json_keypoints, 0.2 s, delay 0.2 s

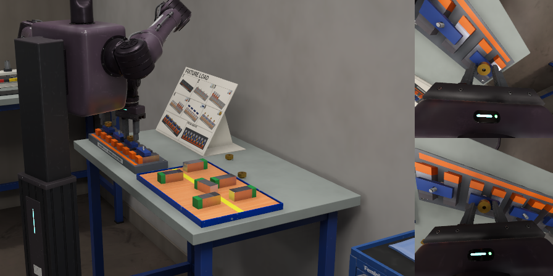R 325 112 67, 0 0 -100, -10 100 0, 39. L 392 334 67, 0 0 -100, -43 90 0, 39. Base. Camera -1169 -1711 744, 69 66 -28, 69 -72 0
{"right": {"points": [324.9, 112.1, 187.4, 327.7, 82.4, 67.4, 321.9, 141.2, 67.3]}, "left": {"points": [392.0, 334.1, 187.4, 379.2, 360.7, 67.4, 404.5, 307.4, 67.4]}, "base": [0.0, 0.0, 0.000]}

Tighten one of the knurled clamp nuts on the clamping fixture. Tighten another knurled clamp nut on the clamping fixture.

{"right": {"points": [322.8, 112.0, 187.8, 325.7, 82.3, 67.9, 320.0, 141.1, 67.7]}, "left": {"points": [391.6, 334.5, 187.5, 378.9, 361.1, 67.5, 404.2, 307.7, 67.6]}}
